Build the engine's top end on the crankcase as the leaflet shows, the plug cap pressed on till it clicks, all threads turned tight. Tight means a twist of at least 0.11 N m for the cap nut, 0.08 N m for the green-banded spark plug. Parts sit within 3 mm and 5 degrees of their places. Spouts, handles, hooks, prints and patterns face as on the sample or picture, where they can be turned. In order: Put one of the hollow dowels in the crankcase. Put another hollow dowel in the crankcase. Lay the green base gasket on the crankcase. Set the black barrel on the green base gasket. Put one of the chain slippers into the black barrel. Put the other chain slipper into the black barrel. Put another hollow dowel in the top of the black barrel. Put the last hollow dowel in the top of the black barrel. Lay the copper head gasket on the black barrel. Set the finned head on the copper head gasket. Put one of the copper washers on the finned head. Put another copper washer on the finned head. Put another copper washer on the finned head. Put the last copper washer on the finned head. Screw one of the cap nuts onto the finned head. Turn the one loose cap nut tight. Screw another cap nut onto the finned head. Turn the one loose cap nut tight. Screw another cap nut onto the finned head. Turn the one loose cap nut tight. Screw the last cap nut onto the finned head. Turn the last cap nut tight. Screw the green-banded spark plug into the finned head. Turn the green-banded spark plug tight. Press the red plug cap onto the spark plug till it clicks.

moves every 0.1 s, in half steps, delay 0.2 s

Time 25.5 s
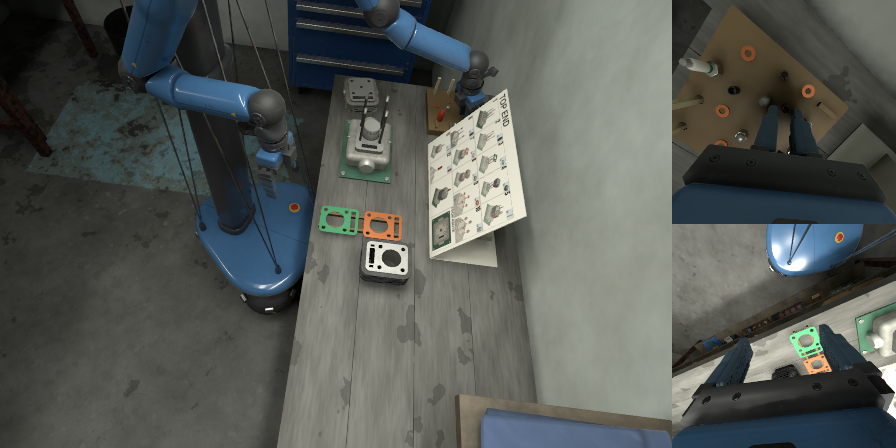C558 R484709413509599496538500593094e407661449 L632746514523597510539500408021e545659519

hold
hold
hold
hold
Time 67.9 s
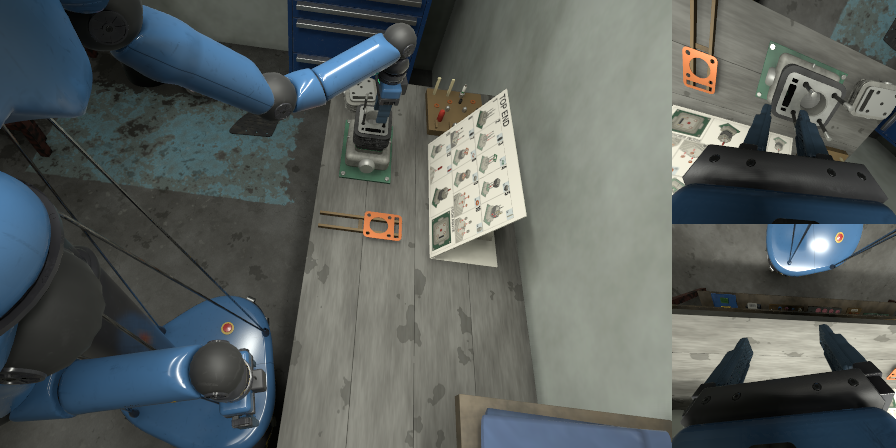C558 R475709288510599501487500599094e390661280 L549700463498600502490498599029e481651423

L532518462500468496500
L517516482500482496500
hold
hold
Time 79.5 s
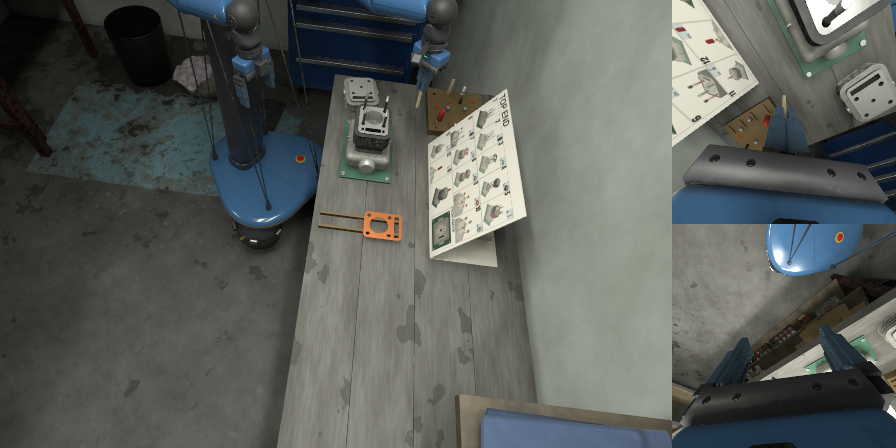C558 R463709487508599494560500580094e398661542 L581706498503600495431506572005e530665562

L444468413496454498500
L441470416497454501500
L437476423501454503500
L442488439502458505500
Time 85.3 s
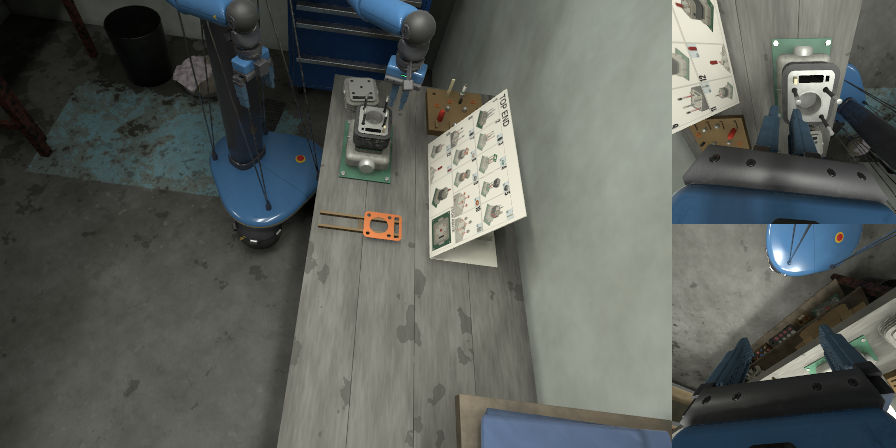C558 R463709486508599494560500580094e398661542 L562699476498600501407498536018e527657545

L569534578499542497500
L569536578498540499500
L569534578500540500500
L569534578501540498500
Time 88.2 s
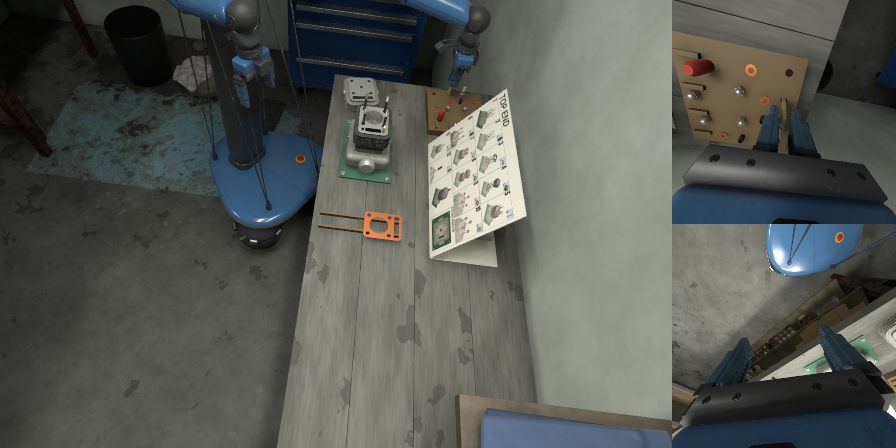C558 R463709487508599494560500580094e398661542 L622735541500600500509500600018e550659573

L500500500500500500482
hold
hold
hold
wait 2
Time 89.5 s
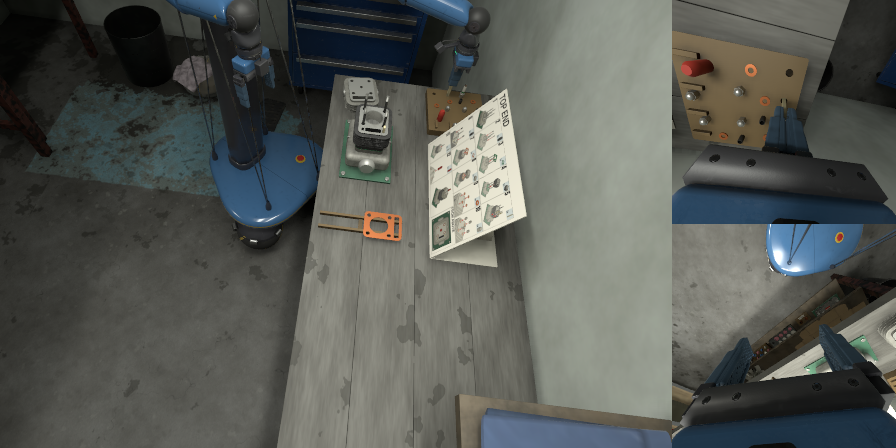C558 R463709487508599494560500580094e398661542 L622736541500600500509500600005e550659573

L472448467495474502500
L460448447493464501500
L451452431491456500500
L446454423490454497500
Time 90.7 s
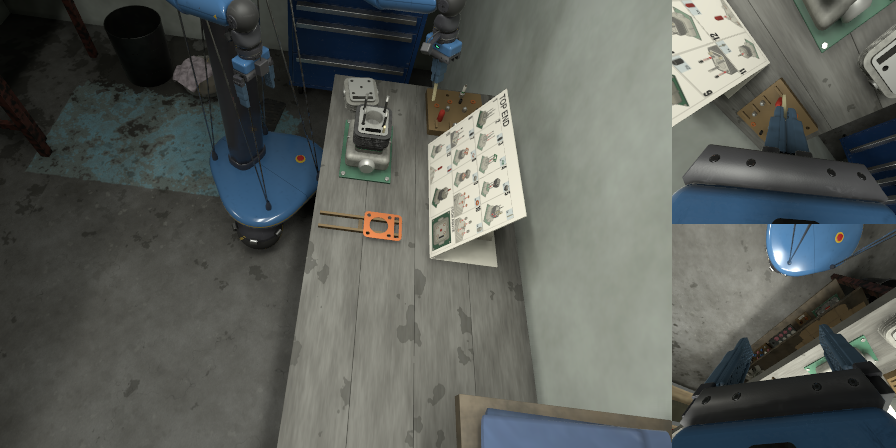C558 R463709487508599494560500580094e398661542 L593705507512599490439516577005e531667567

L423474441504458502500
L419480443502458505500
L417486444502460508500
L413490442502464510500
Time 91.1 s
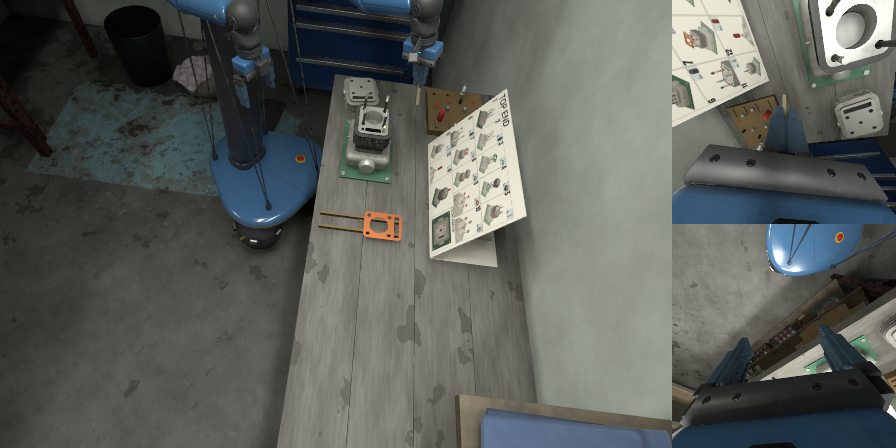C558 R463709487508599494560500580094e398661542 L576698493516599495417516553005e525665559

L413494442502466510500
L416498441501470512500
L419502443498474512500
L434506453496482512500
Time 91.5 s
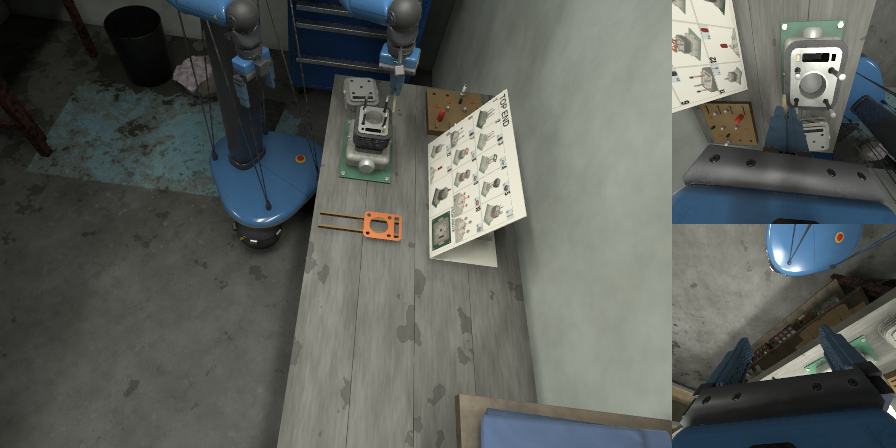C558 R463709487508599494560500580094e398661542 L557696481510599501404510528005e521662550

L452506467497488510500
L468504479
L481502485498496504500
L489502492
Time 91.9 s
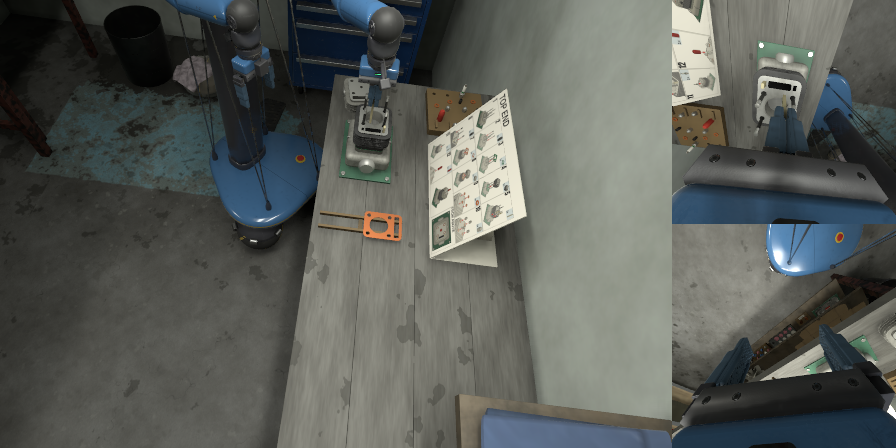C558 R463709487508599494560500580094e398661542 L542697471502600501401502513005e518659544

L492502494499498502500
L496500495499500502500
L500500500
hold
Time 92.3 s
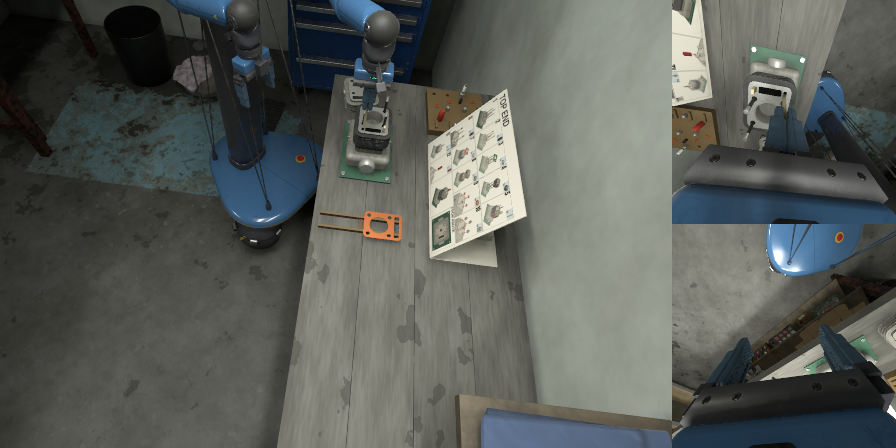C558 R463709487508599494560500580094e398661542 L539697468500600500401500511005e517658542

hold
L499510502
L499522502
L500524500
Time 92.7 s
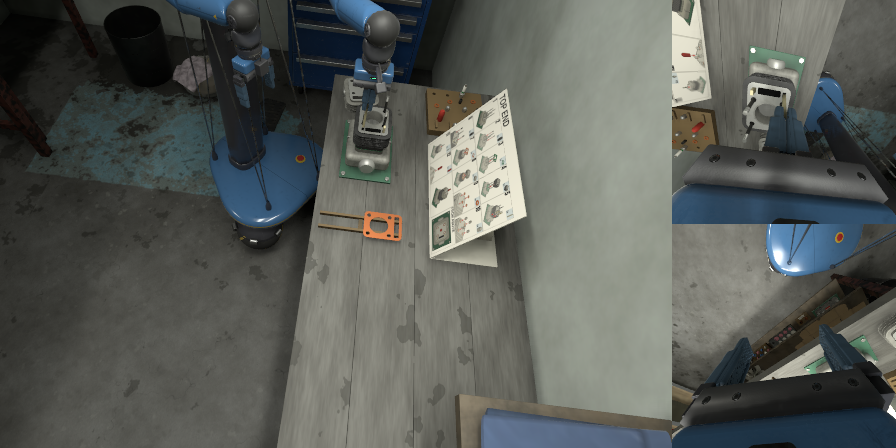C558 R463709487508599494560500580094e398661542 L539697468500600500401500511005e517658542

L500518500
hold
hold
hold
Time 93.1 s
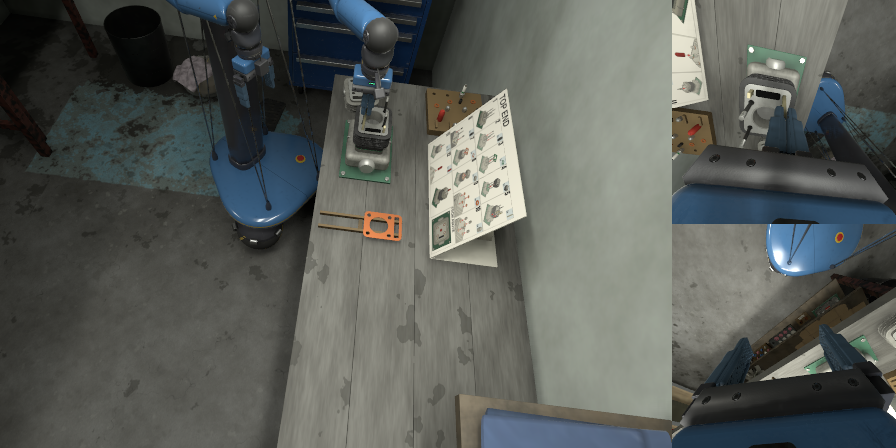C558 R463709487508599494560500580094e398661542 L539702468500600500401500511005e517659543

hold
L500520500
L500542500
L500552500
L502550501
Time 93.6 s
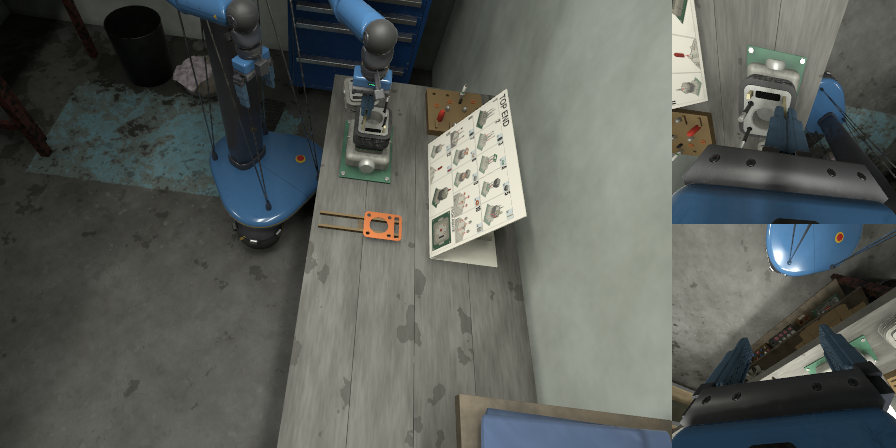C558 R463709487508599494560500580094e398661542 L539704468500600500401500511005e517659544

L502540501
L500530500
L500522500
L499518502
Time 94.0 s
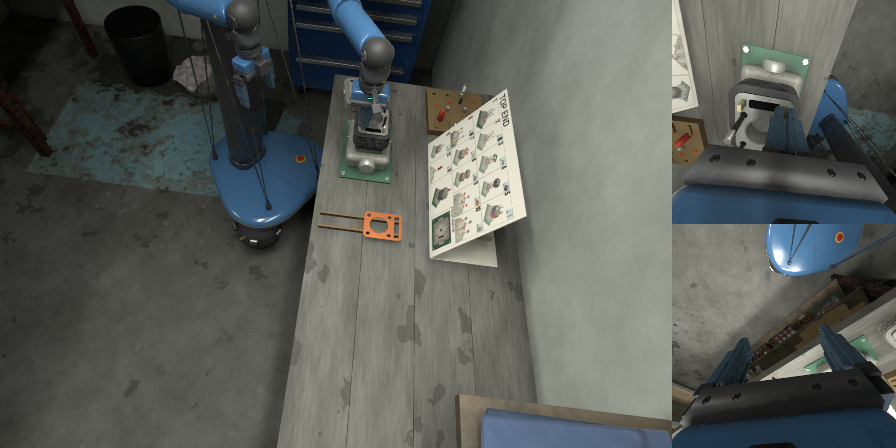C558 R463709487508599494560500580094e398661542 L539715468500600500401500511005e517659545

hold
hold
L500504500500500500510
L500502500
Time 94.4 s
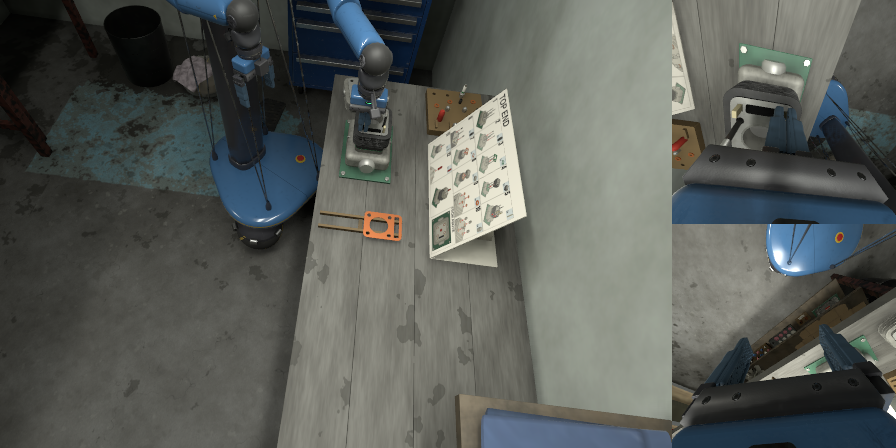C558 R463709487508599494560500580094e398660542 L539718468500600500401500511005e516660545

hold
hold
hold
hold
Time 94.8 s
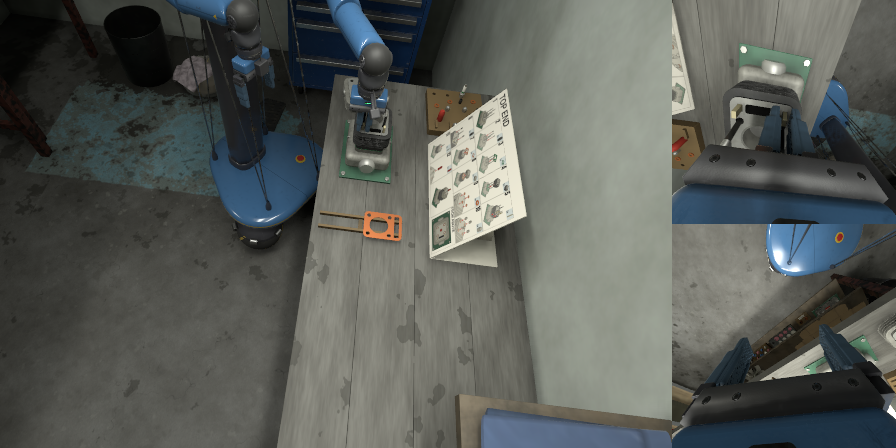C558 R463710487508599494560500580094e398661542 L539718468500600500401500511015e516660545

hold
hold
hold
L500476500
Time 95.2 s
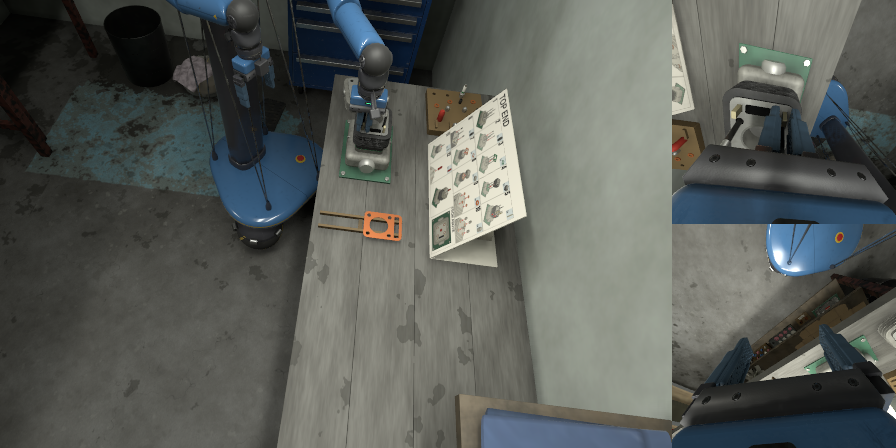C558 R463709487508599494560500580094e398661542 L539718468500600500401500511015e516660545

L500450500
L500438500
L503438504500500500506
L523440512500494504500
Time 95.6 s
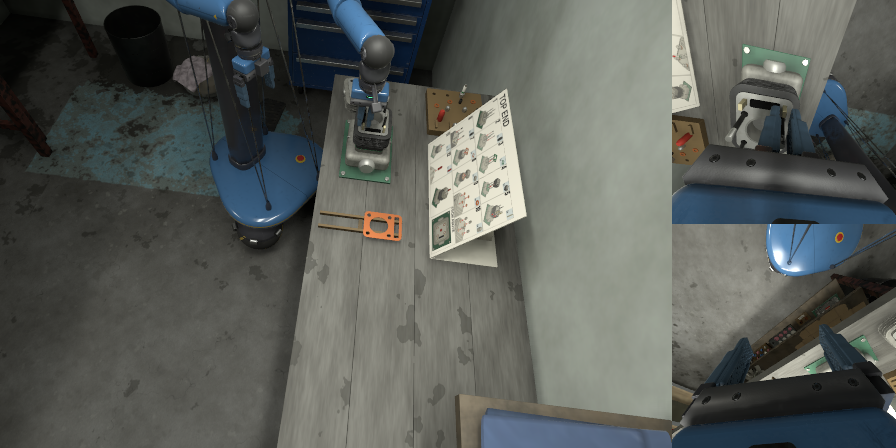C558 R463709487508599494560500580094e398661542 L539711468500600500401500511015e516660545

L546448525499488506500
L570472535496484507500
L586496544494484503500
L593514547493486501500
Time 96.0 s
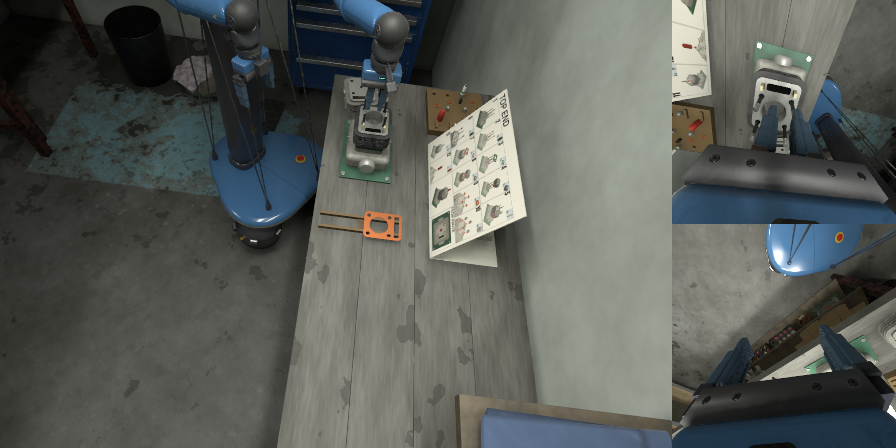C558 R463709487508599494560500580094e398661542 L546699472497600498400497505021e519659545

L590524548493486501500
L587532549494488499500
L584536550493488496500
L582538551493488496500
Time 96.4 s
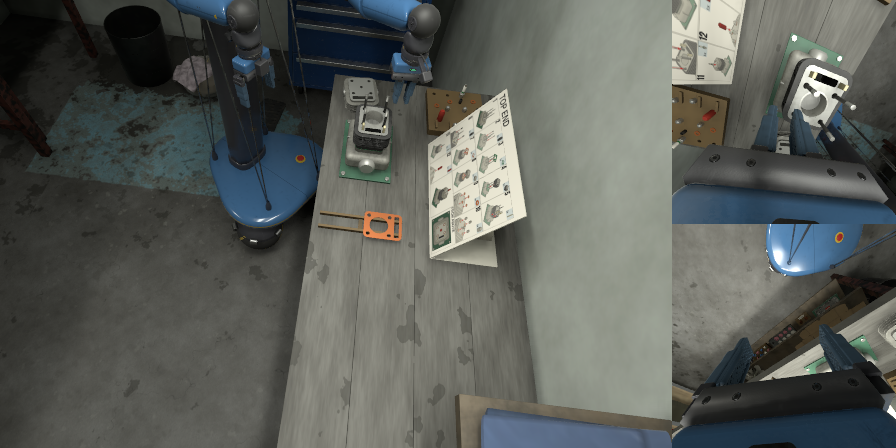C558 R464709487508599494560500580094e398661542 L566703482496600492400495494021e527661552

L582540551493490496500
L582542555496490495500
L579542556496490495500
L576542557493490496500
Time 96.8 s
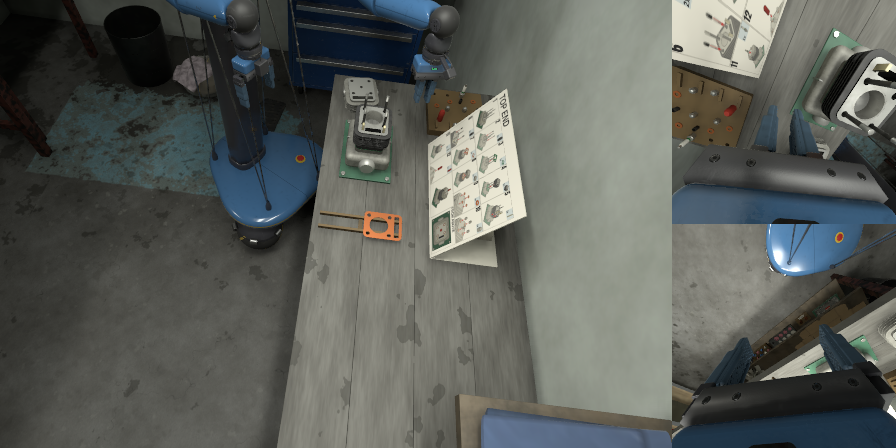C558 R463709487508599494560500580094e398661542 L584712493499599487401497486021e532663559

L575542559493488496500
L576540561496488495500
L576540561496490495500
L574540560495490497500
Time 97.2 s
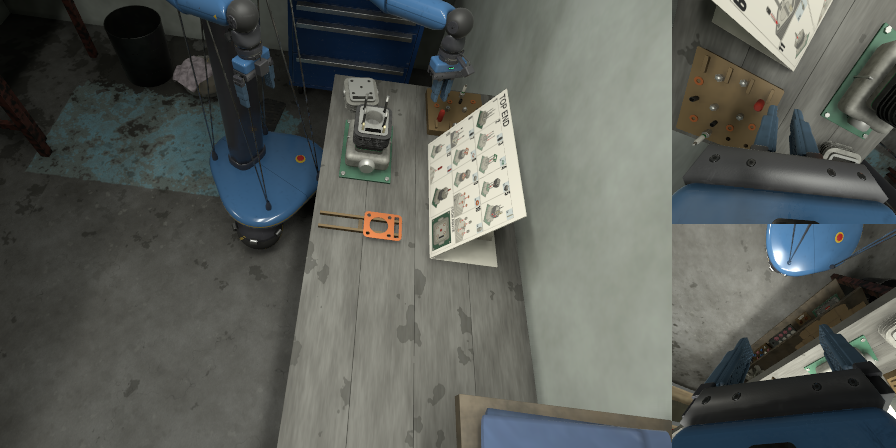C558 R463709487508599494560500580094e398661542 L602721506502598483402498478021e537664565

L573540562495488497500
L573540562495488497500
L568540559495488497500
L557532546496488495500
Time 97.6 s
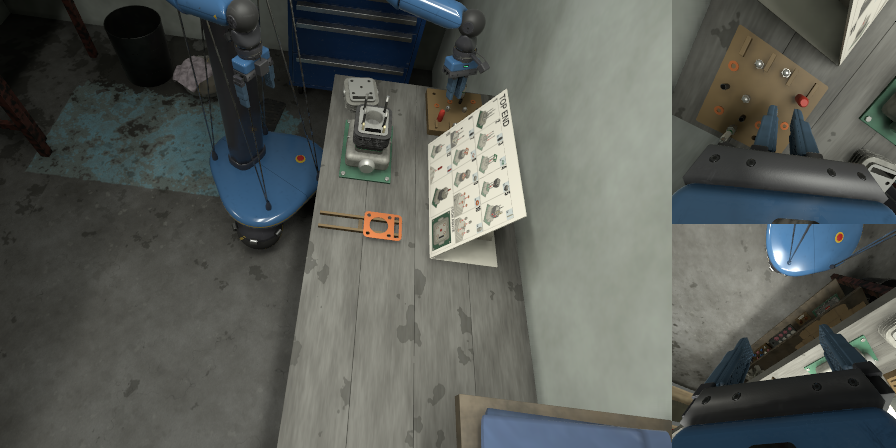C558 R463709487508599494560500580094e398661542 L618730519506598479405499470021e545661569

L541524533497492496500
L527518521498494499500
L517512514498496499500
L511506508499498497500
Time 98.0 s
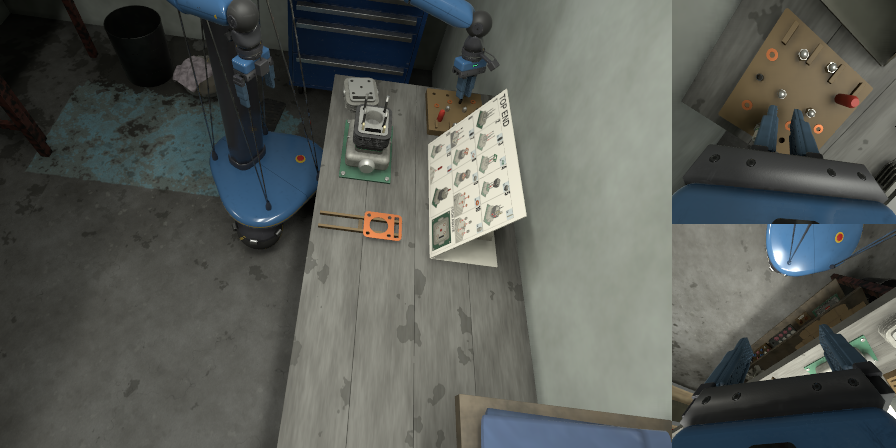C558 R464709487508599494560500580094e398661542 L630737528509597477407499463021e554656572

L506504506499498497500
hold
hold
hold
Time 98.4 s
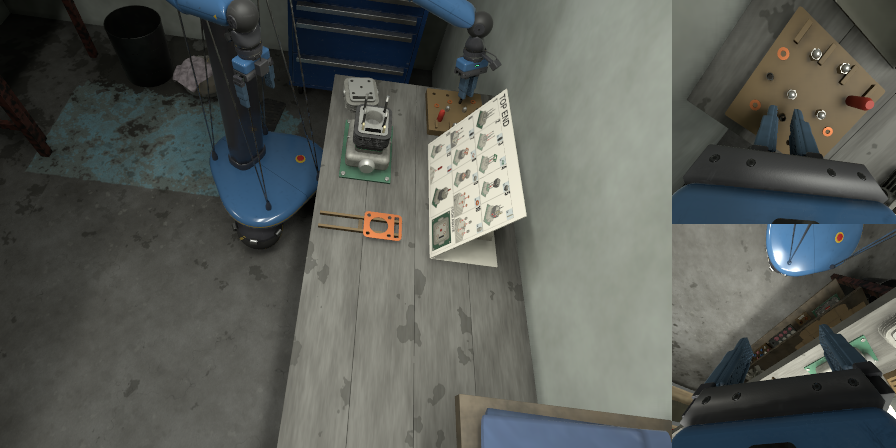C558 R463709487508599494560500580094e398661542 L632739530510597476408500461021e557654572

hold
hold
L499500497
hold
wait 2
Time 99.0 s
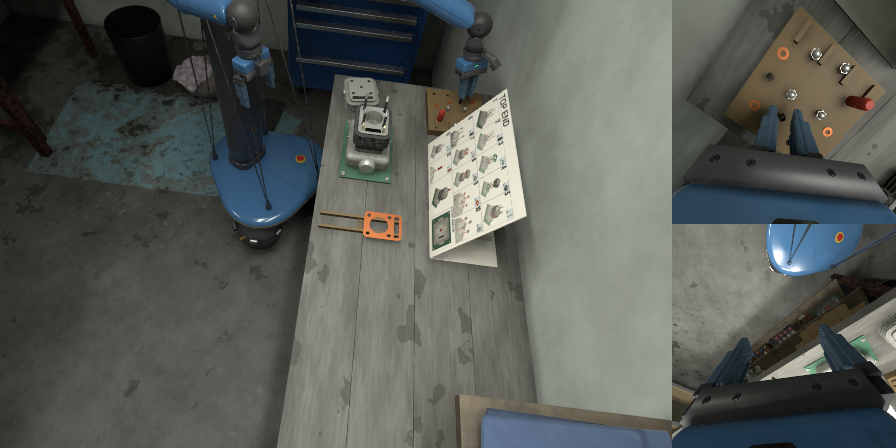C558 R463709487508599494560500580094e398661542 L632739530510597476408500461021e557654572

L497516501
L497532501
L500530500
L501520498
L500510500
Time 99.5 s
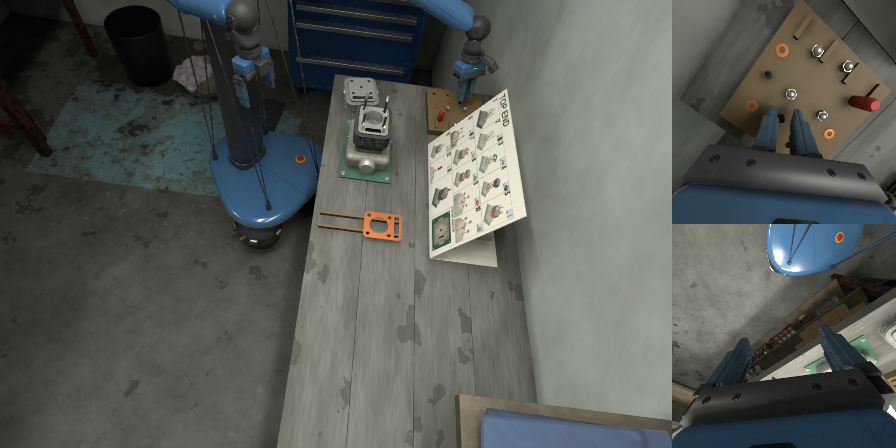C558 R463709487508599494560500580094e398661542 L632743530510597476408500461021e559652572

hold
hold
hold
L500500500500500500479
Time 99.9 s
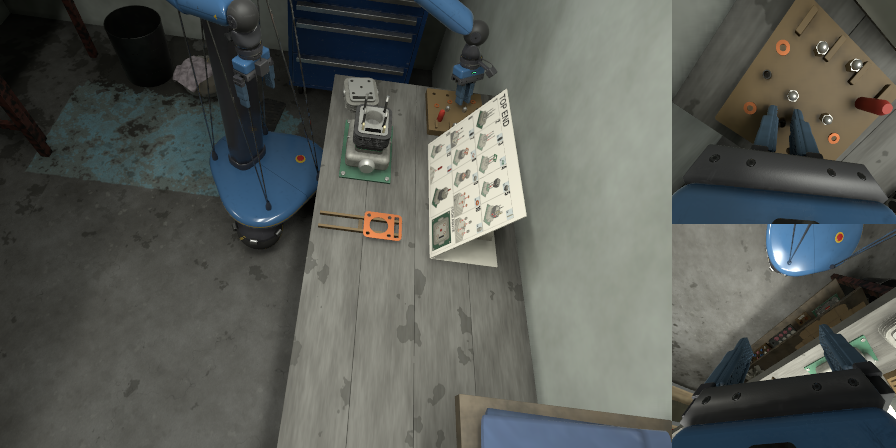C558 R464709487508599494560500580094e398661542 L632746530510597476408500461021e561650570

hold
hold
hold
hold
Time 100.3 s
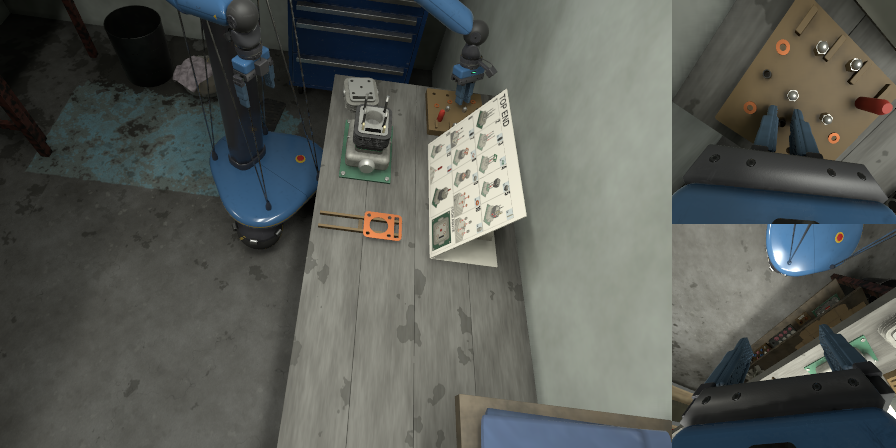C558 R463709487508599494560500580094e398661542 L632746530510597476408500461021e561650570

hold
hold
hold
hold
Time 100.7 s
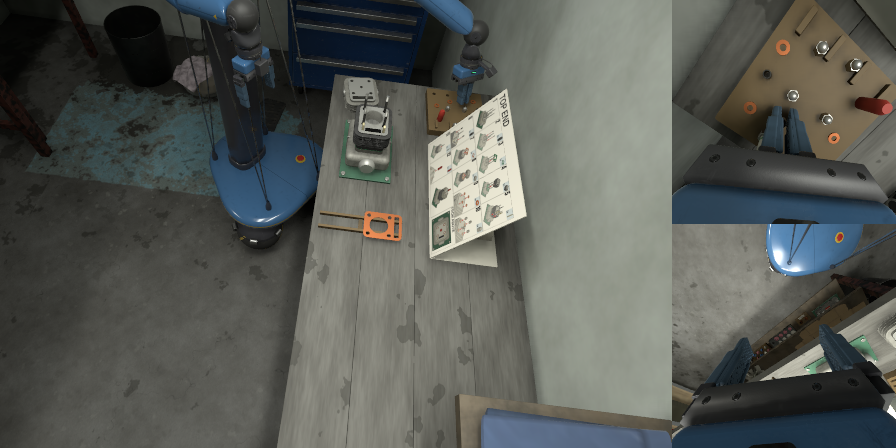C558 R463709487508599494560500580094e398661542 L632746530510597476408500461010e561650570

hold
L493478496500502500500
L484454491500504500500
L459448480500508500500
L433450469500512500500
L417452460500514500500
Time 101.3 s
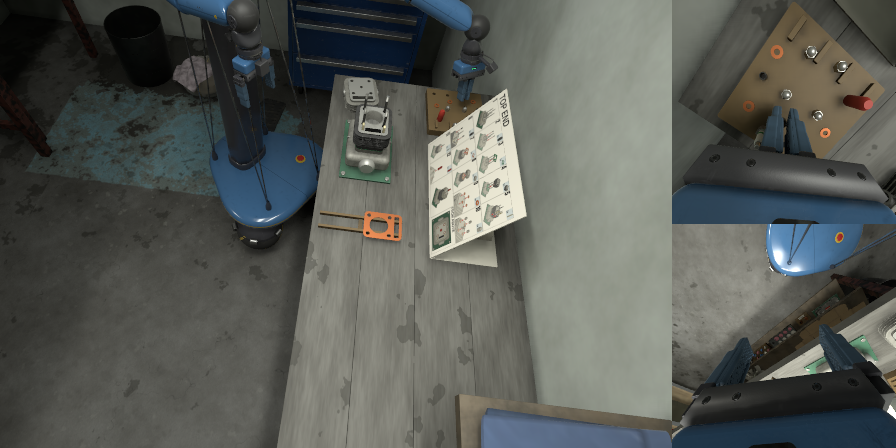C558 R464709487508599494560500580094e398661542 L629739528510596476407500463010e556655572

L411454454499516502500
L407456453501516503500
L409458454501514503500
L409456454500514500500
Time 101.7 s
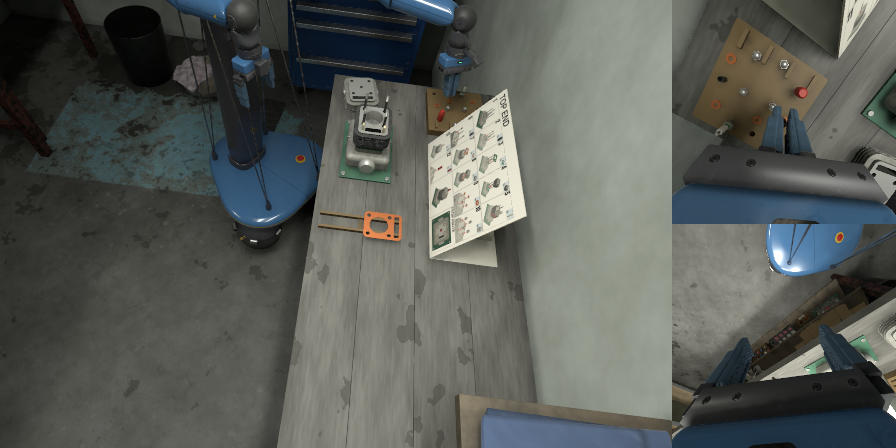C558 R463709487508599494560500580094e398661542 L611729520507597475404500474010e539665574

L406456454500514500500
L406456454499514502500
L409454454499512502500
L409454454499512502500
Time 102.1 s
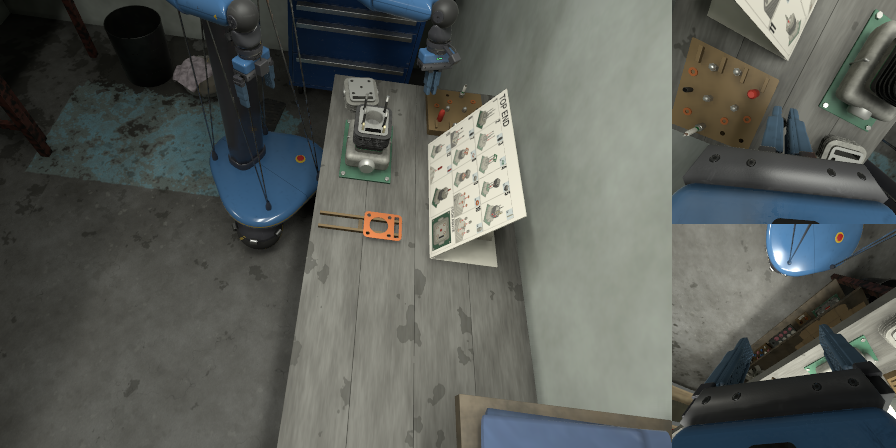C558 R463709487508599494560500580094e398661542 L591719510505597475401501483010e527670575

L409454454499514502500
L409454454500514500500
L409452454502514501500
L408454455501514503500
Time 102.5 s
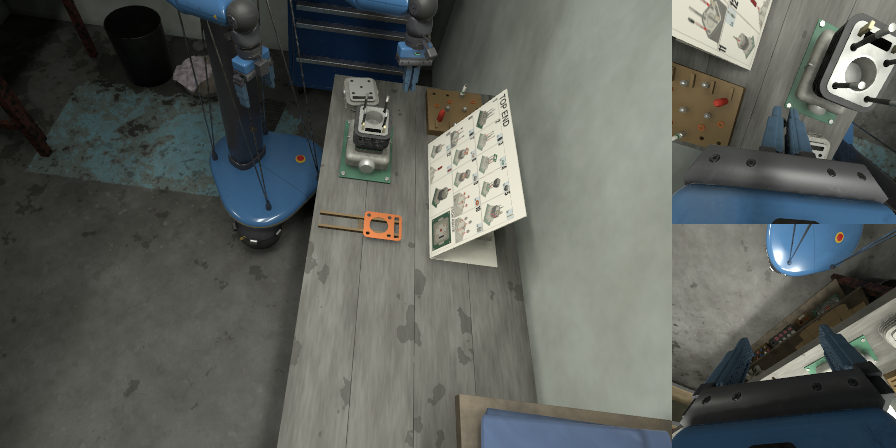C558 R463709487508599494560500580094e398661542 L571709500502596474400501493010e520672575

L409458454499516502500
L422468460499514502500
L436480468500512500500
L454490475500510500500
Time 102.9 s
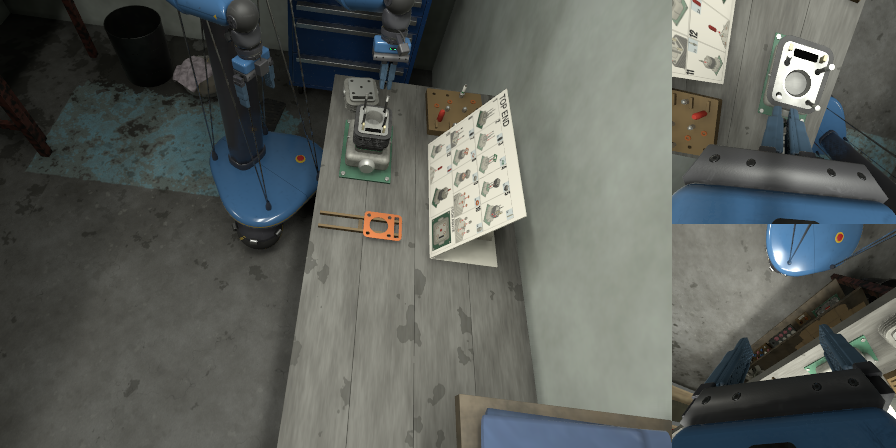C558 R463709487508599494560500580094e398661542 L551699491499597474400500504010e516672571

L470496484499506502500
L482500491499504502500
L489502494
L495502497500502500500
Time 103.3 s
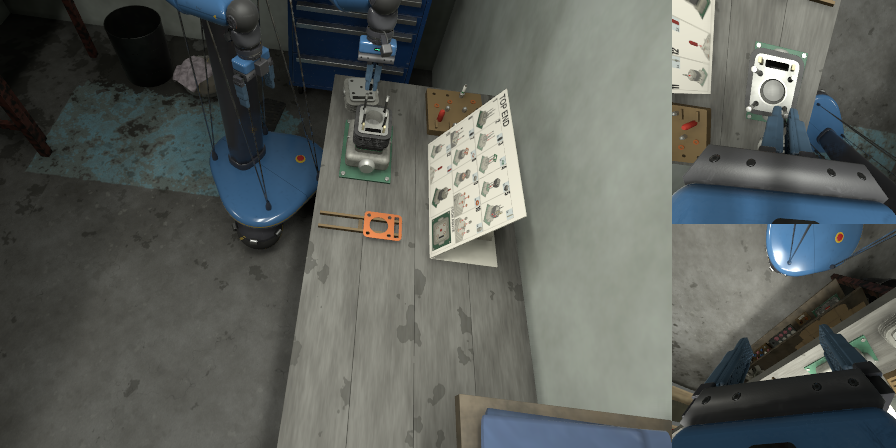C558 R463709487508599494560500580094e398661542 L542697486497597474401500510010e514671569

hold
hold
L500510500
L499520502
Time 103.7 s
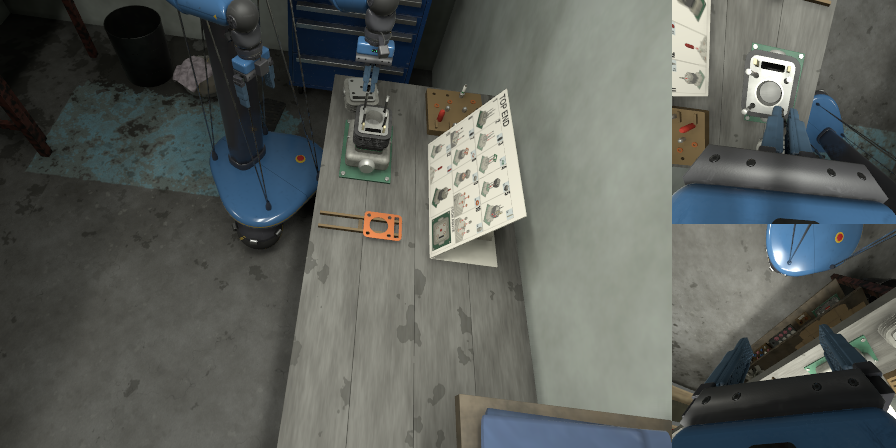C558 R463709487508599494560500580094e398661542 L541698485497597474401500512010e513671568

L499522502
L500516500
L500510500
hold
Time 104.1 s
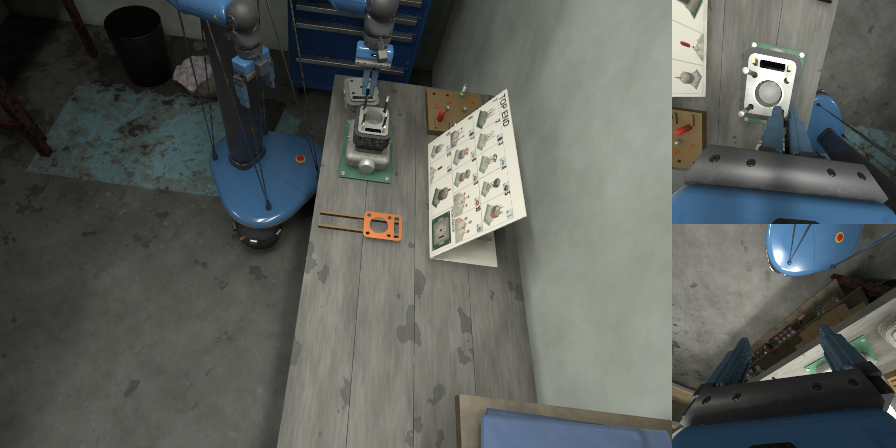C558 R463709487508599494560500580094e398661542 L541702485497597474401500512010e513672570

hold
hold
L500522500
L500544500
L499546502
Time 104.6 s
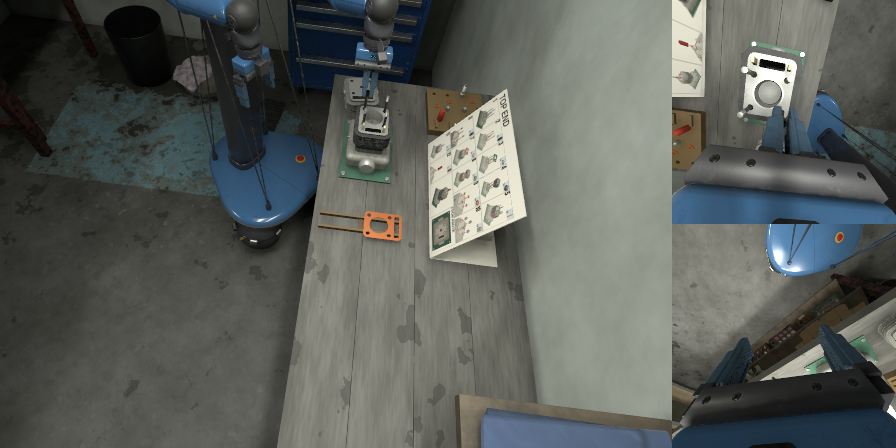C558 R463709487508599494560500580094e398661542 L541702485497597474401500512010e513672570

L499538502
L500530500
L500526500
L499526502
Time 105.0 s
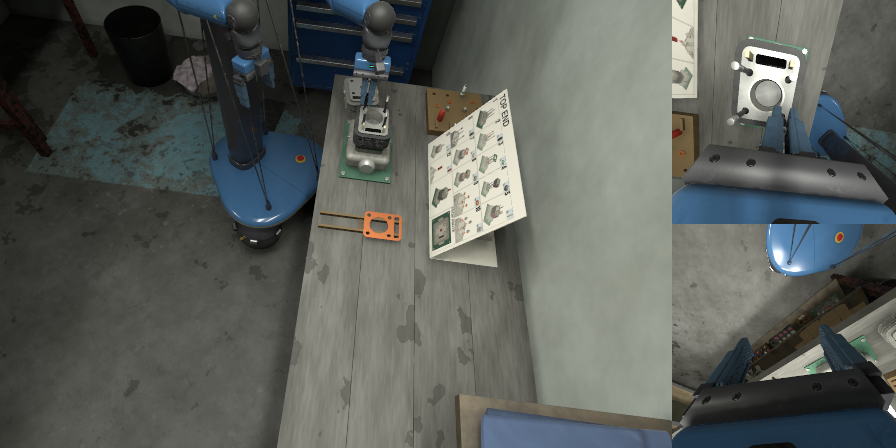C558 R463709487508599494560500580094e398661542 L541711485497597474401500511010e512673572

L499534502
L499536502
L500534500
L499524502
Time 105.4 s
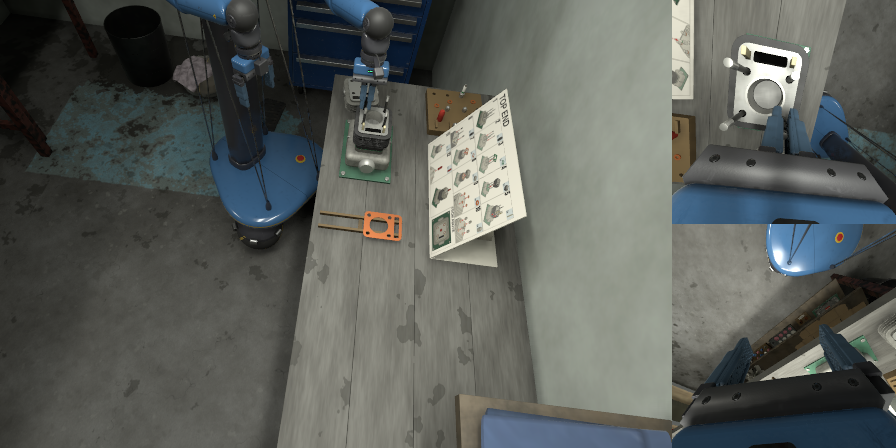C558 R463709487508599494560500580094e398660542 L541715485498596474401501511010e511673573

L499518502
hold
hold
L499510502502500501510
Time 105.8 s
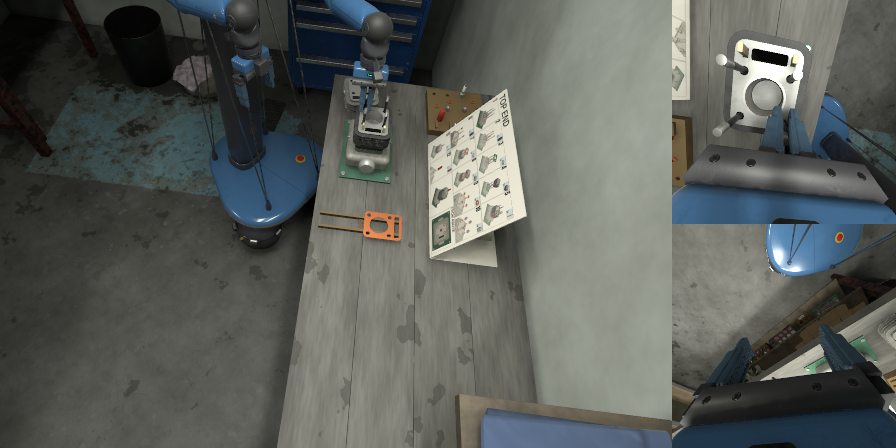C558 R463709487508599494560500580094e398660542 L541717485497596474401501511010e511673573

L499502502502500501504
L499492502
L499482502
L500476500
L500478500
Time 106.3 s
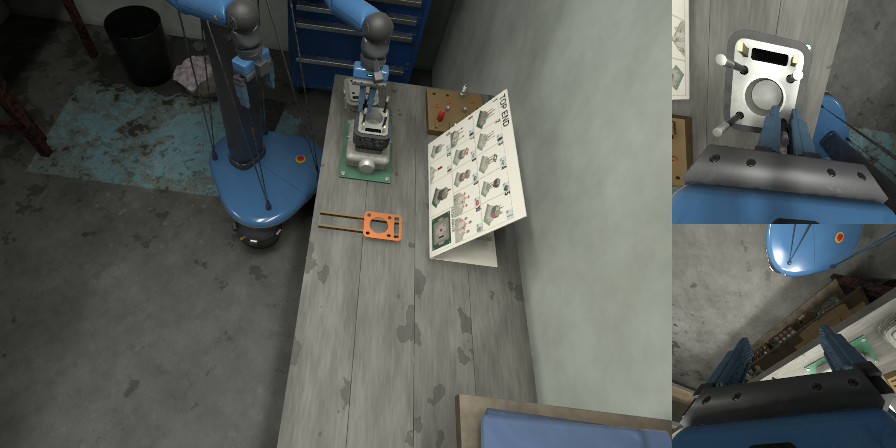C558 R463710486508599494560500580094e398661542 L541717485497597475401500511020e511673573

L500486500
hold
hold
L500500500500500500494
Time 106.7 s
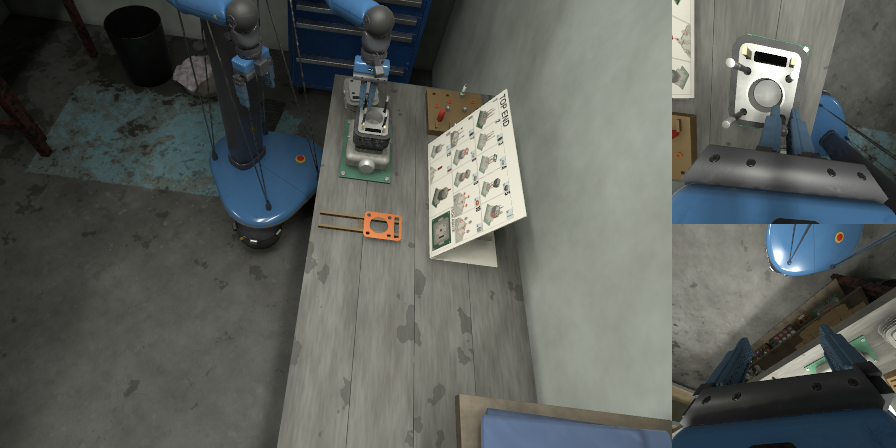C558 R463709487508599494560500580094e398661542 L541713486497597474401500511014e512673572

hold
hold
hold
hold
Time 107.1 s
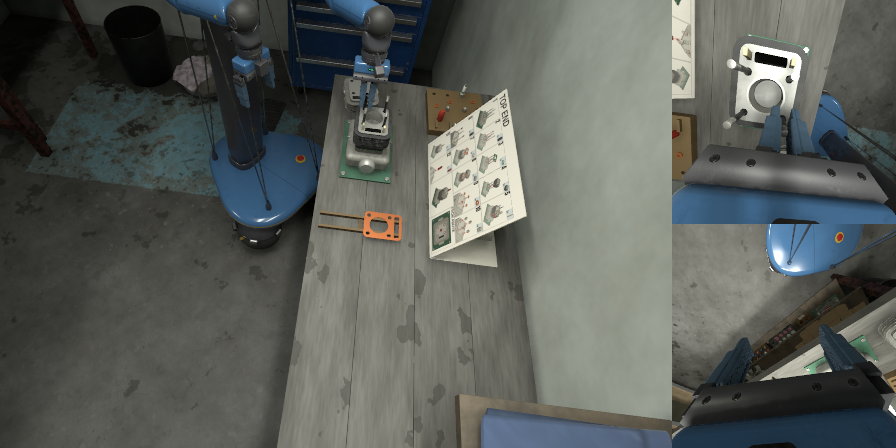C558 R463709487508599494560500580094e398661542 L541713485497597475401500511014e512673572

L500506500
L500512500
L500520500
L500528500
L500532500500500500500
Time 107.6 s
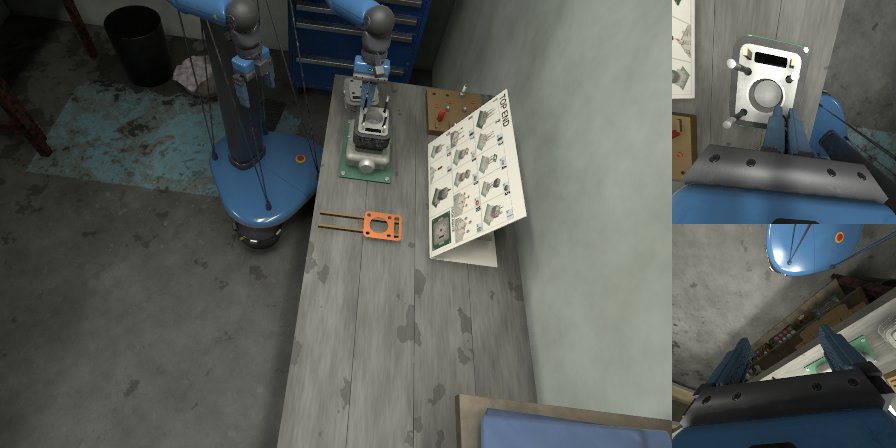C558 R463709487508599494560500580094e398660542 L541713486497597474401500511008e512672572

L500532500
L499524502
hold
L499522502
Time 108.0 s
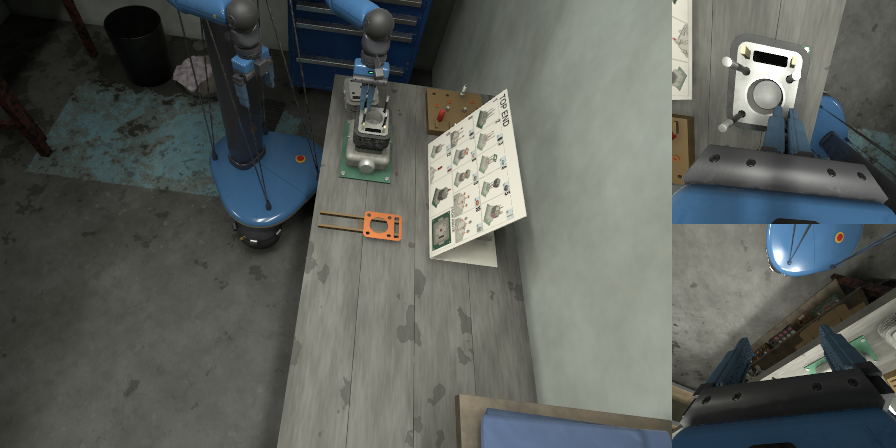C558 R463709487508599494560500580094e398660542 L541715485497596473401500512008e511673573

hold
L499522502502500501508
L499512502
L499504502
hold
L501498498
hold
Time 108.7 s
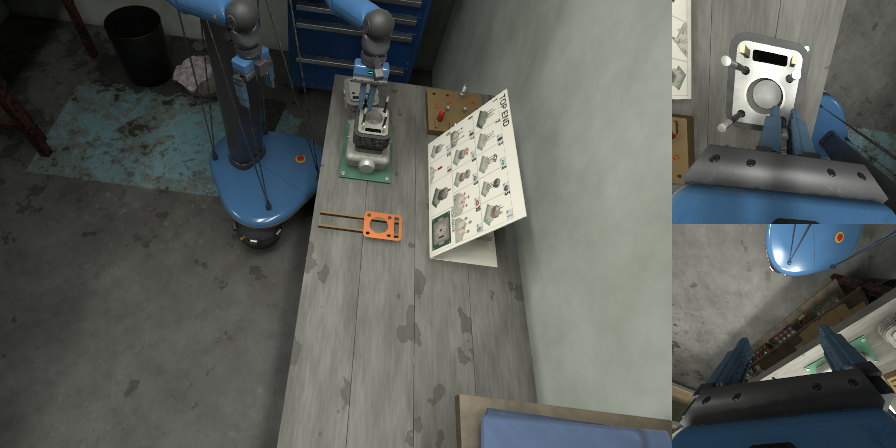C558 R463710487508599494560500580094e398661542 L540715486497597474401500512016e511673573

hold
hold
L500500500
hold
